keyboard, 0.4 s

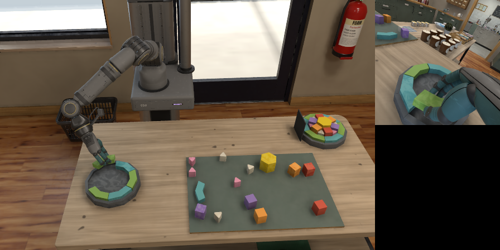R -304 900 855, 39 92 10, 25 -1 -97, 20, tips 13 22 104, 20 55 106, 5 55 105. Base. Camera 974, -1 66 76, 100 1 0

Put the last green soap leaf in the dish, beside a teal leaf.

> a3 f9 w1 x15
